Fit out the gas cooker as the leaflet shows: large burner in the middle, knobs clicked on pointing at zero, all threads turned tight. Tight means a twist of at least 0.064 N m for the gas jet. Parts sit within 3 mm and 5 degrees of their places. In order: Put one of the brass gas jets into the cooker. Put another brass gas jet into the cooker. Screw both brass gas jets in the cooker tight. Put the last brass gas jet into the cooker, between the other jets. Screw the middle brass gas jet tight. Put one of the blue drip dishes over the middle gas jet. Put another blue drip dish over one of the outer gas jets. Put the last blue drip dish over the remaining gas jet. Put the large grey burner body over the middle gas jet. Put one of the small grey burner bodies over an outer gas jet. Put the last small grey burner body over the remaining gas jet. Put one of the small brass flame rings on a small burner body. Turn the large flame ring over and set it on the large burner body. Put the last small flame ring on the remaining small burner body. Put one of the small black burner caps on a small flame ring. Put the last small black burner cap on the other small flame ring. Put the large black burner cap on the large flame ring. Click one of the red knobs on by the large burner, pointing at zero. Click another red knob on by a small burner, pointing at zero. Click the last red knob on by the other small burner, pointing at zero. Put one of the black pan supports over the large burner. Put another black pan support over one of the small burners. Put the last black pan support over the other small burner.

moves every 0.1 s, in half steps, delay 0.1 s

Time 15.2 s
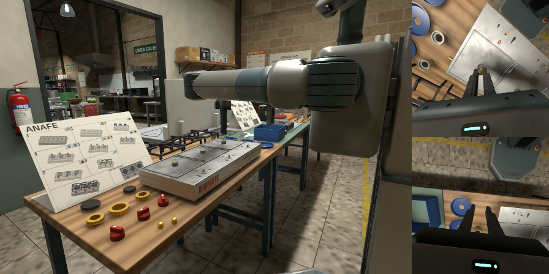C514 R584560545500600500440500420032e661508578 L519569532500600500516500401013e492506452

hold
hold
L498498496
L498498494
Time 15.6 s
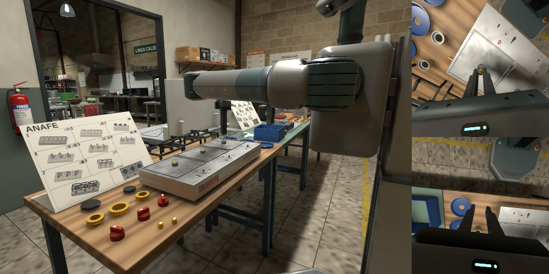C514 R584560545500600500440500420032e661508578 L519569532500600500516500401013e492506452

hold
hold
hold
L502514496
L502528496
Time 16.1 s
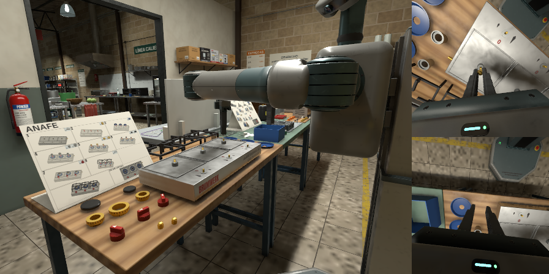C514 R584560545500600500440500420032e661508578 L519569532500600500516500401013e491506451

L502534494
L500528496
L500522496
L500518498
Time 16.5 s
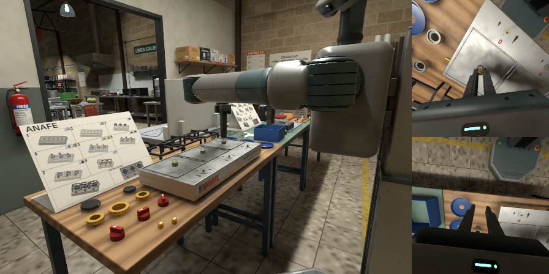C514 R584560545500600500440500420032e661508578 L519575532500600500516500401013e491510451

L502512498
hold
L502502496
hold
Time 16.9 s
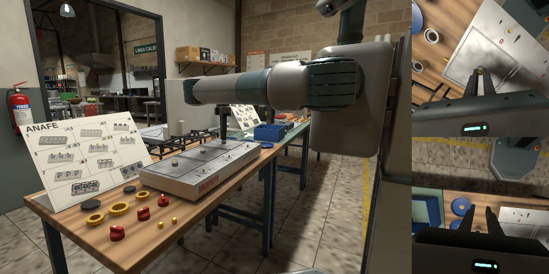C514 R584560545500600500440500420032e661508578 L519577532500600500516500401013e491511451

hold
L502502496500546500500
L502502496500592500500
L502502496500626500500e502498502
L502502496500636500500
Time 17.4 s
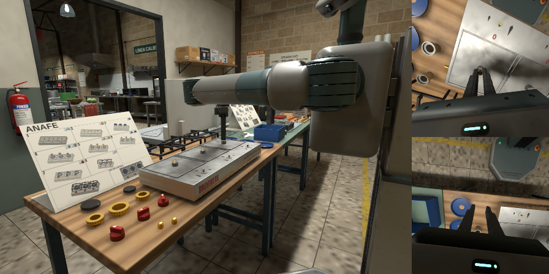C514 R584560545500600500440499420032e661508578 L519577532500600500474500403013e491511451

L502500496500638500500
L502500496500638500500
L502500496500638500500e502496504
L500500496500638500500
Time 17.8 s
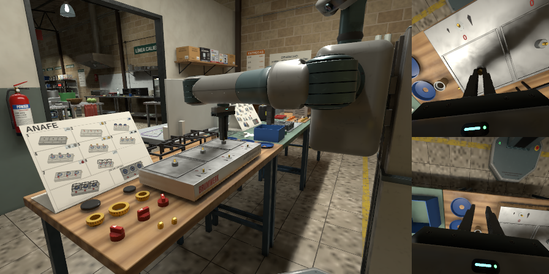C514 R584560545500600500440500420032e661508578 L519577532500600500411500454013e491510451

L500500496500610500500
L500500496500564500500
hold
hold
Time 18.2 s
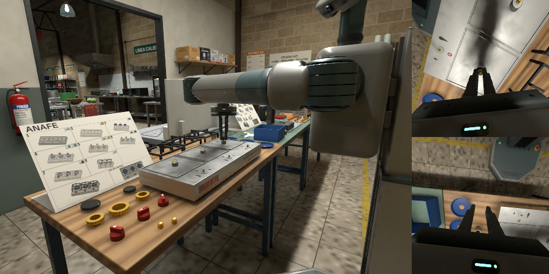C514 R584560545500600500440499420032e661508578 L519577532500600500400500500013e491510451

hold
L500500494500500500520
hold
hold
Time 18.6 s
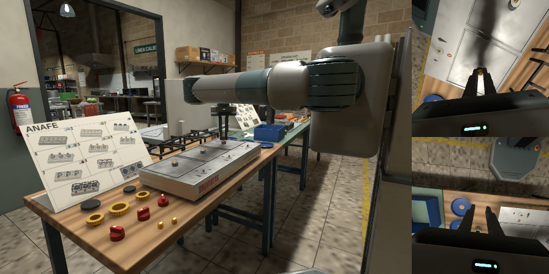C514 R584560545500600500440499420032e661508578 L519577532500600500400500501030e491510451

hold
L502496498
L502480498
L500456494500498500500
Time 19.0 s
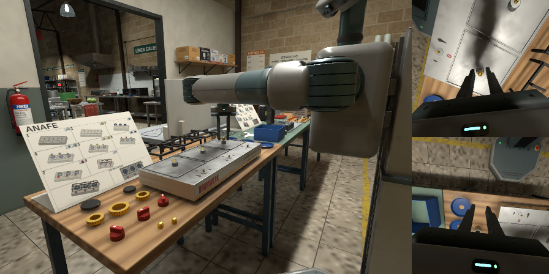C514 R584560545500600500440499420032e661508578 L519577531500600500400500501033e491510451

L494430474500490500500
L486414445500480500500
R483500491 L477424412500466500500e447458434
R459502485 L467448380500454500500e431470407
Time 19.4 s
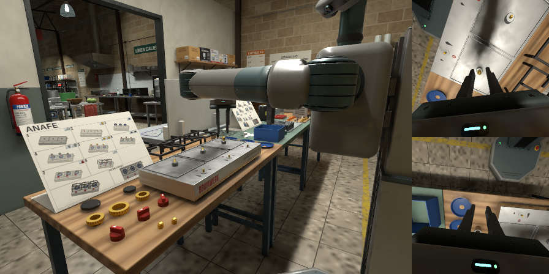C514 R584560546500600500440499420032e661508578 L518566526500600501400500493033e488505448

R420506478502496500500 L461478361500446500500e425484390
R387510471502494500500 L456502349498440498500
R361514465500492500500 L456514345498438498500
R351514462500492500500 L458520345498438498500
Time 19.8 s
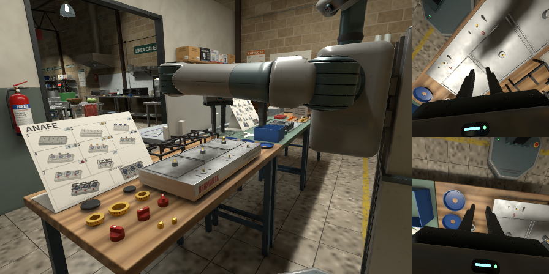C514 R570562542500600500442500419032e647509580 L510562503499600501408500462033e474501429

R346516460500492500500 L460520345498438498500
R346514458502492502500e338510475 L460520343498438498500
R346514458502492502500 L460520343498438498500
R351514462502492502500 L460520343498438498500e476510345
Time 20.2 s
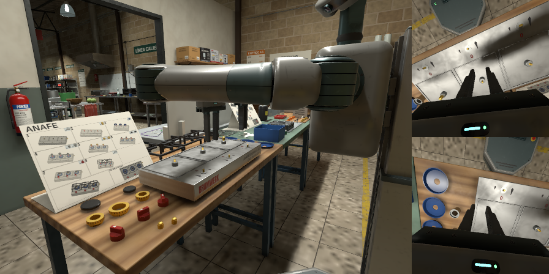C514 R539565536501600500446500416032e610512578 L501566474499600501431500427033e462504398

R375518468500494502500 L460522345498438500500
R408520477 L458522345498438500500
R447516486500498504500 L460520345498438498500
R477510494 L460520345498438498503
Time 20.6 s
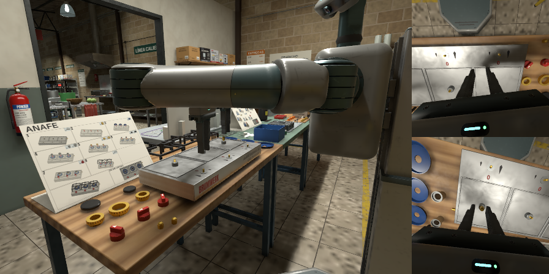C514 R520569531501600499449500414032e593515573 L492570447499600501463500407033e460506369

L462520345498438498500
L460520345498438500500e545506328
L460520347498440500500
L460520349498440500500
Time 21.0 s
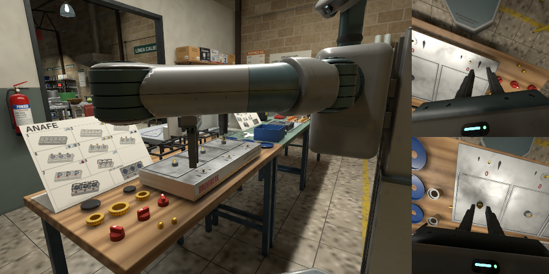C514 R519569531500600500449500414032e593515572 L485573423500600500495500400036e464508345

L460522349498440500500
L460524351498440500500
L465538366498446500500
L471560392498456500500
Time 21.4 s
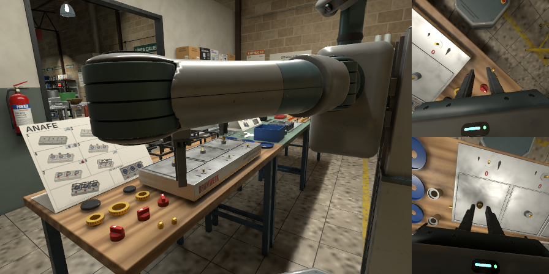C514 R519569531500600500449500414032e593515572 L477577397500600500531500405036e478509316

L482574427498470500500
L491574463
L497554486
L502528498
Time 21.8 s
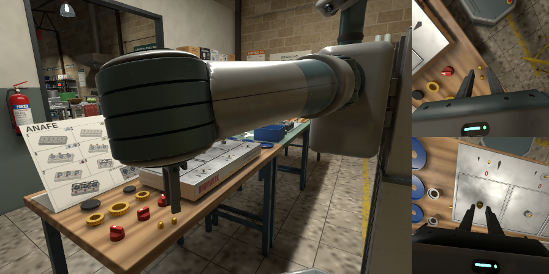C514 R519569531500600500449500414032e593515572 L473590385501600500547499412036e488511303

L502508500500500502500
hold
hold
hold
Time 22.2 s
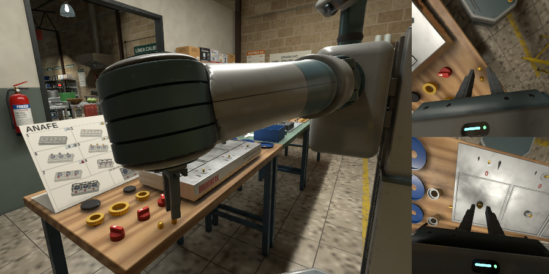C514 R519569531500600500449500414032e593515572 L473592385500600500547500412036e488512303

hold
hold
R504498502 L504496504
L504496506
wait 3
